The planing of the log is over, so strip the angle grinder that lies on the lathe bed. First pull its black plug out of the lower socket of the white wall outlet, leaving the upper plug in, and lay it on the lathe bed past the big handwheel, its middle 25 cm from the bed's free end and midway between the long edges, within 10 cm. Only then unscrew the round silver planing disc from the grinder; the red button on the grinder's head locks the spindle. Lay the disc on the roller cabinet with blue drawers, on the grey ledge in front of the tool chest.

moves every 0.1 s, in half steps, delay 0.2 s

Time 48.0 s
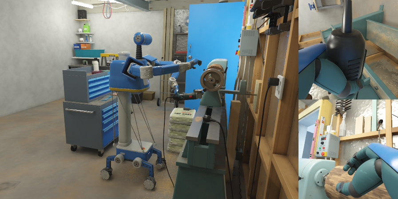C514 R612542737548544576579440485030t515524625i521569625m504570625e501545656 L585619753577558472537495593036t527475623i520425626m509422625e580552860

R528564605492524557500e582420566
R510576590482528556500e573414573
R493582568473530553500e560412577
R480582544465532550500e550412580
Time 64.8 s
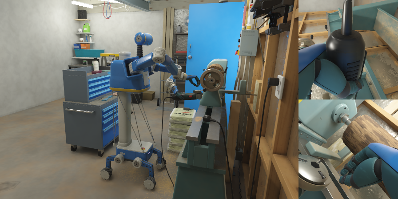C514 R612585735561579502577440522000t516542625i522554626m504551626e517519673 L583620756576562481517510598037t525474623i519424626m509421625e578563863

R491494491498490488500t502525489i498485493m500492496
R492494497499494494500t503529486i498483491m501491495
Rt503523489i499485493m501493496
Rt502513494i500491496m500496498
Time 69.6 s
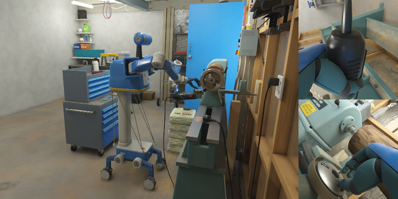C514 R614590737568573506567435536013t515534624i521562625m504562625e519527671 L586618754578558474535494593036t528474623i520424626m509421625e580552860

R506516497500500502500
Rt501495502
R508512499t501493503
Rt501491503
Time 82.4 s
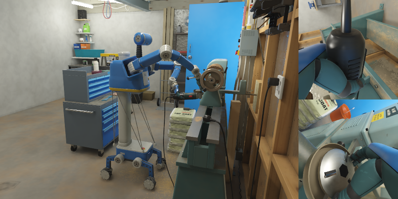C514 R627597741534592480540505591094t515493624i521605624m504599625e535512703 L586618754577558473536495593036t529474623i520424626m510421624e580552860

Ri500501500m500495500
Rm500495500
Rt500503501m500499500
Rt500510502i500495501m500498500
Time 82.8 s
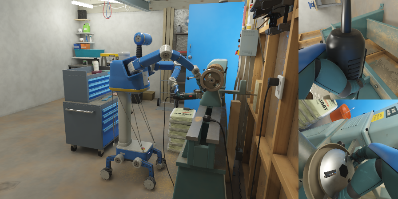C514 R627597742534592480540505591094t515491624i521607624m504593625e535512703 L586618754577558473536495593036t529474623i520424626m510421624e580552860

Rt500516503i500491502m500496500
Rt500516503i500492502m500495500
Rt501517502i500492503m500491500
Ri500491503
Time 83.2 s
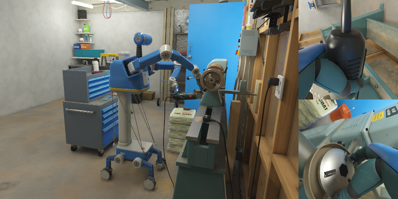C514 R627597741534592479541505591088t515495625i521603625m504593625e535512703 L586618754577558473536495593036t529474623i520424626m510421624e580552860

hold
hold
hold
hold
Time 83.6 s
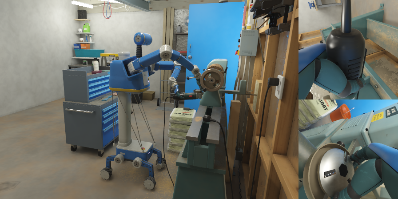C514 R627597741534592480540505591088t515495625i521603625m504592625e535512703 L586618754577558473536495593036t529474623i520424626m510421624e580552860

hold
R503502496
R506506497
R507506495
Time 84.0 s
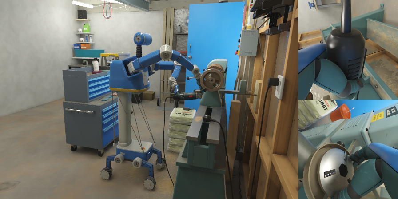C514 R627597741534592480540505591088t515495625i521603625m504592626e535512703 L586618754577558473536495593036t529474623i520424626m510421624e580552860

hold
R505506497
hold
hold
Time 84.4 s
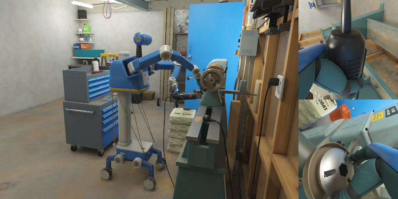C514 R627597741534592480540505591087t515495625i521603625m504591626e536512703 L586618754577558473536495593036t529474623i520424626m510421624e580552860

R503502496
R502498498
R500490500
R498480500
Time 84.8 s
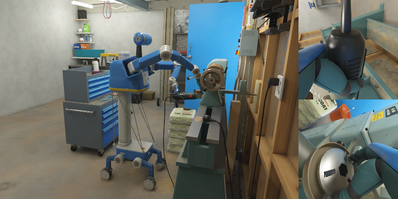C514 R627597741534592480540505591087t515495625i521603625m504591626e535512703 L586618754577558473536495593036t529474623i520424626m510421624e580552860

R492468501
R486464502
R476462501502502502500
R464464495504502503500
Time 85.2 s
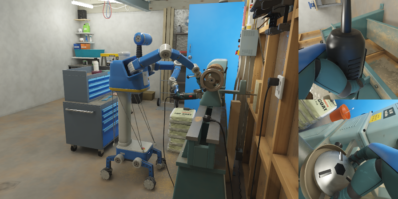C514 R626592742534592480541505591084t516498625i521601626m504591626e533508703 L586618754577558473536495593036t529474623i520424626m510421624e580552860

R455462490506502503500t499513501i499493502
R445464486508504503500
R442468482507504505500t499509500m502491499
R437476473505504505500m502489499
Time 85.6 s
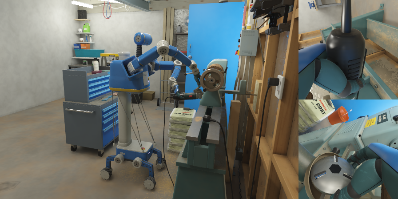C514 R618585741533593482542502591077t514504626i521598627m502593625e527501700 L586619754577558473536494593036t529474623i520424626m510421624e580552860

R436486455503502506500i499498500m503489500 L527482494
R432500434503502508500t501503500i500498500m502491500 L521482493
R433514412t501496500i500502499m502492500 L511480491493496489500
R435526400t500492500i500506499m503492501 L501476490493496489500
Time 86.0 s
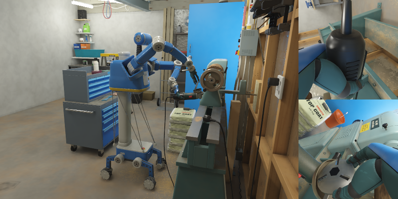C514 R607578737533593486544498590070t515511626i521595627m501597624e516495692 L586619756579557476534492594037t525475623i521424626m511420625e581552859

R457520428t500494499i500506499m502491501 L499478492
R479514461497502506500i498501500
Rt500501500i498496501
R497498504t500504500i498495501m502497500
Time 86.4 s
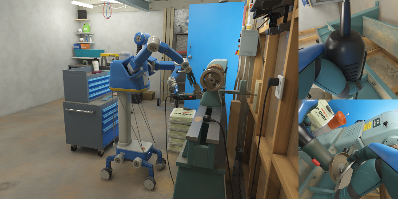C514 R599582723530594487544499590075t515505625i523600626m502588625e508496682 L585619754579557478533490594038t525475623i521424626m511420625e581551858

Rt500506500i498495501m502497500
Rt500506500i498496501m502498500 L504482501
Rt500506500i498496500m502498500
Rt500507499i497495499m502497500 L492488501497500490500
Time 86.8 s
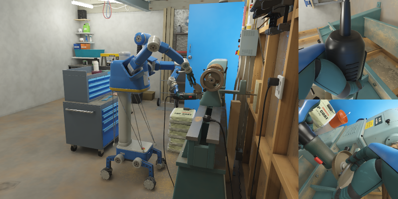C514 R599582723529595485545500590064t515510625i523594628m502583625e508495683 L585618755578558477534492594038t525475623i521424626m511420625e581551859

Rt501507499i497494499m502496500
Rt501509499i498491499m502494500
Rt501510498i498489499m501492500
Rt500510498i498489499m501491500
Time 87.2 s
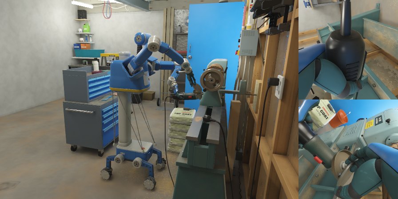C514 R599582723529595485545500589050t516519625i523588627m503578625e508495684 L585619755578558477534491593038t525475623i520424626m510420625e581551859

Rt500509498i498490498m501492499
Rt500508498i498490498m501491499
Rt500508498i498490498m501492499
Rt500506499i498492499m501493500
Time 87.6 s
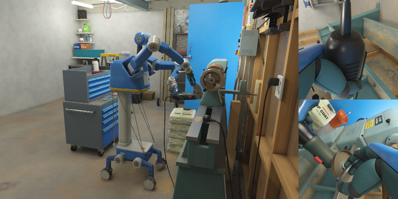C514 R599582723529595485545500589027t516530622i523577625m503567624e508495684 L585619755578558477534491593038t525475623i520424626m510420625e581551859

Rt500505499i498493499m501494500
Rt500505500i498493499m501495500
Rt500505500i498493499m501495500
Rm501496500
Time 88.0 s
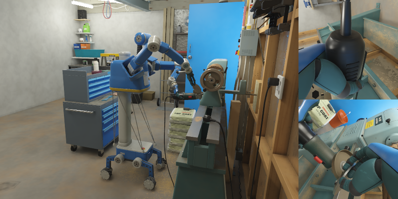C514 R599582723529595485545500589013t516537621i522570625m503559623e508495684 L585619755578558477534491594038t525475623i520424626m510420625e581551859

Rt500500501i499497499m501497500
Rt499498501i499498500m501497500
hold
Rt499500500m501497500
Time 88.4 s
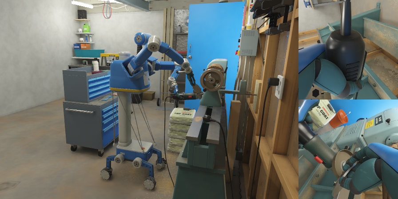C514 R599582723528595485545501589011t516537623i522568625m503557624e508495684 L585619755578558477534491594038t525475623i520424626m510420625e581552859

Ri499498500
Rt500501500m501497500
R494496503498500498500i499497499
R495496503499498496500t499502500m501497499
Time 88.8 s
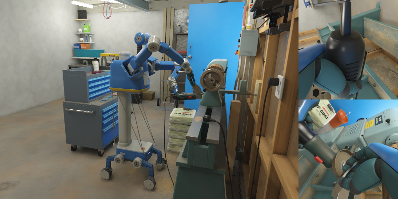C514 R599582723528595485545501589011t516536623i522567625m503556625e508495684 L585619755578558477534491594038t525475623i520424626m510420625e581552859

R495500503497498495500m501497499
R498502502493496493500
R497506504491496493500t499503499
R497506504489496490500i499497499
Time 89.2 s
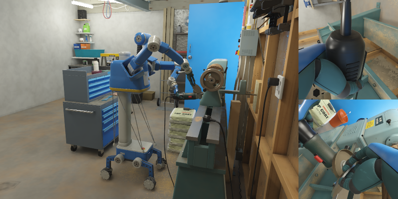C514 R599583723531594483544502590010t516536623i522567625m504555625e509495684 L585619755579558477534491594038t525475623i520424626m510420625e581552859

R497508504489496488500t500503499
R500508502489494488500
R502508500489494488500
R502508500489494490500
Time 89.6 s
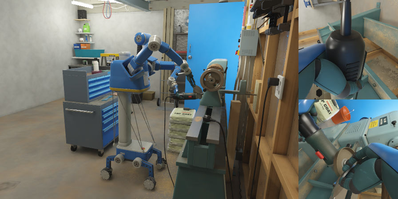C514 R601586723539589477541506591009t516536623i522566625m504554625e510494686 L585619755578557477534491594038t525475623i520424626m510420625e581552859

R502508500491494491500
R502508498491494491500
R505508497491494491500
R505508495491494491500
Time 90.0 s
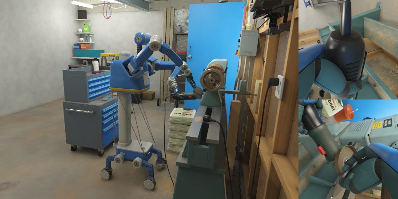C514 R603588722545585473538509592009t516536623i522566625m504554625e512494688 L585619755578557477534491594038t525475623i520424626m510420625e581552859

R507506495493494491500
R507506493493496491500
R509506493495496491500
R507506495495496493500
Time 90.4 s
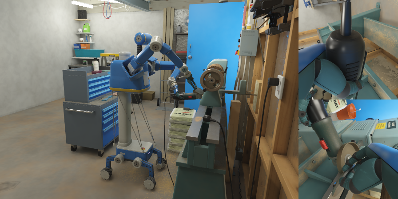C514 R605590721550582471535511593009t516537623i522566625m504554625e513495688 L585619755579557477534491594038t525475623i520424626m510420625e581552859

R503504496495496495500
R500500498
hold
R496496501500500498500
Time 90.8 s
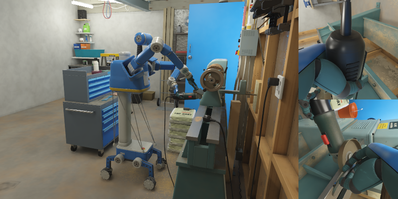C514 R607592720553579470534513593008t516537623i522566625m504553624e515497688 L585619755579557477534491594038t525475623i520424626m510420625e581552859

R494496501
hold
hold
hold
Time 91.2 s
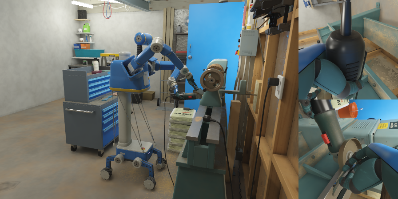C514 R607592720554579470534513593008t516537623i522566625m504553624e515497688 L585619755579557477534491594038t525475623i520424626m510420625e581552859

hold
R492494503
R489492505
R489490505
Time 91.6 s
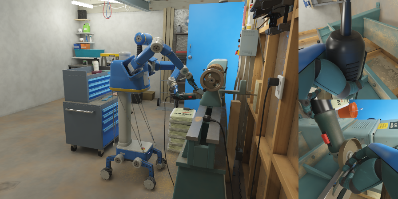C514 R607592720553579470534513593007t516537623i522566625m504553624e515497688 L585619755579557477534491594038t525475623i520424626m510420625e581552859

hold
hold
hold
R494494499
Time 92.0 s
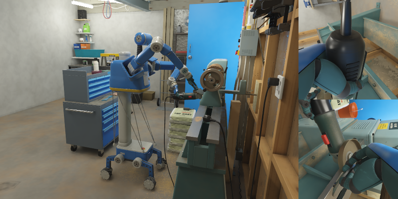C514 R606591720553579470534513593007t516537623i522566625m504553624e514496688 L585619755579557477534491594038t525475623i520424626m510420625e581552859

R497494495
R497496490
R500496484498500500500m500499500
R501498480t500501500
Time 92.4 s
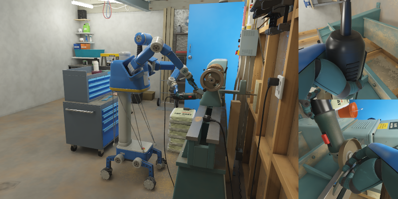C514 R607591719553579470534513593006t516538623i522566625m504553624e514497687 L585619755579557477534491594038t525475623i520424626m510420625e581552859

R501498476t500503500i499497500m500498500
R502498474t500504499i499496499m501498499
R500496482t500505499i499495499m501497499
Rt500505499i499494499m501497499
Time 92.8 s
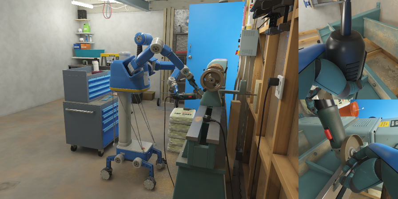C514 R608592715553579469534514593003t516541622i522564625m504552625e514499685 L585619755579557477534491594038t525475623i520424626m510420625e581552859

Rt500504499
Rt500499501i499498500m500499500
R494494501t500498501 L492486503
R496496499t500499500i499497499m500498500
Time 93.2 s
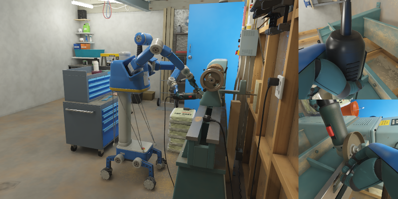C514 R609592713553579469534514593000t516543622i522563625m504551624e514500684 L585619755579557477534491594038t525475623i520424626m509420625e581552859

R500498500499500496500t500501500
R506500501497500492500
R508502499495500489500 L496488501
R510506497494500485500m500498500
